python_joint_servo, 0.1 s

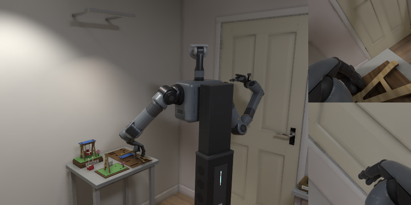R joints -17 12 91 128 -82 65 -139, 243 -532 601, 94 35 3, 34 -92 20, 96, tips 17 -13 122, 29 106 123, 6 107 125, -18 107 121. L joints 13 43 -32 88 80 -63 -63, 464 218 21, -11 -2 -99, -20 98 0, 47, tips 16 -15 124, 26 -78 125, 6 -78 125, -13 -40 67. Torso joints 756. Base. Camera -1169 1048 776, 85 -50 -18, -51 -86 0
right.servo_j([-0.294, 0.206, 1.583, 2.225, -1.427, 1.129, -2.431])
right.gripper.move(0.096)
right.move_thumb(0.017, -0.013, 0.122)
right.move_index(0.029, 0.106, 0.123)
right.move_middle(0.006, 0.107, 0.125)
right.move_ring(-0.018, 0.107, 0.121)
left.servo_j([0.227, 0.749, -0.565, 1.535, 1.403, -1.103, -1.096])
left.gripper.move(0.047)
left.move_thumb(0.016, -0.015, 0.124)
left.move_index(0.026, -0.078, 0.125)
left.move_middle(0.006, -0.078, 0.125)
left.move_ring(-0.013, -0.040, 0.067)
torso.move(0.756)
base.move(0.000, 0.000, 0.000)

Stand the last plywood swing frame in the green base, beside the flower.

right.servo_j([-0.294, 0.206, 1.582, 2.226, -1.428, 1.129, -2.431])
left.servo_j([0.230, 0.743, -0.568, 1.522, 1.404, -1.100, -1.104])
left.move_index(0.027, -0.078, 0.125)
left.move_middle(0.006, -0.079, 0.125)
